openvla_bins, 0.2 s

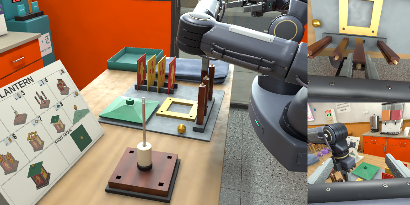R 319 -366 1134, -94 21 -25, -32 -40 86, 110. L 195 -137 1105, 1 89 45, 32 -43 84, 21. Base. Camera 582, -1 -89 -45

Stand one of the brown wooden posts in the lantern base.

128 128 128 128 128 128 255 98 135 111 128 127 128 24 128 128 128
